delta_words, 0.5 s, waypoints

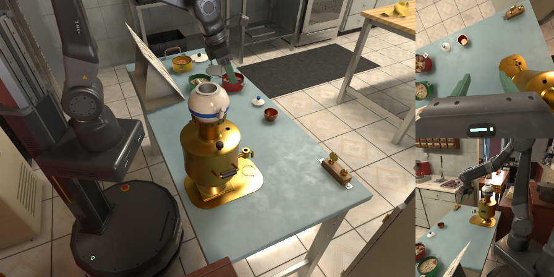R 59 423 759, 35 94 3, 9 0 -100, 67. Camera 722, -3 68 74, 100 4 0

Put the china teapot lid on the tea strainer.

R right 75 down 125 away 143 tipaway 1 ccw 16 tipright 1 close 21
